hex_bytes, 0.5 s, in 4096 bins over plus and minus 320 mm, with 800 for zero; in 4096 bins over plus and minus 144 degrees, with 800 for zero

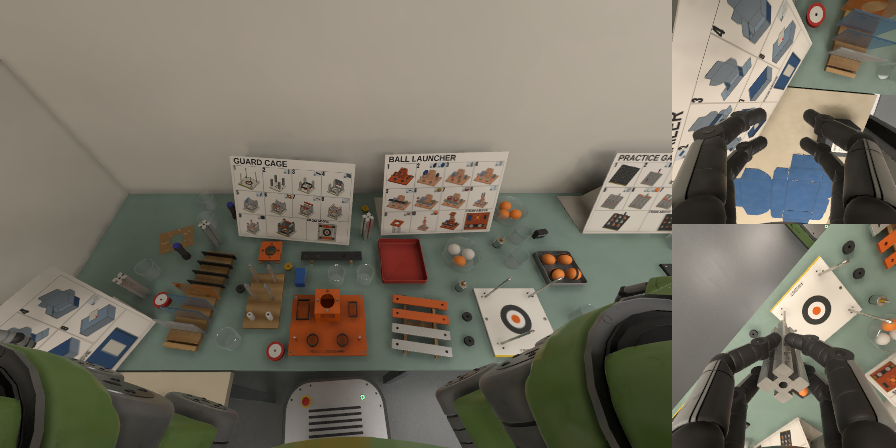R 632 575 164, 0 100 0, -71 0 71, 2, tips 19 -9 145, 18 8 146, -18 8 146, -18 -11 146. L -628 545 84, 0 100 0, 100 0 6, 40, tips 18 28 147, 18 -27 147, -18 -27 147, -18 27 147. Base. Camera 834, 0 81 58, 100 0 0

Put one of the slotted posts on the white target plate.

83681E8087FC7FC7F2FFF800800800800800800800800800800800800800800800800800800AF0800800800800800800800800800800800800800800800
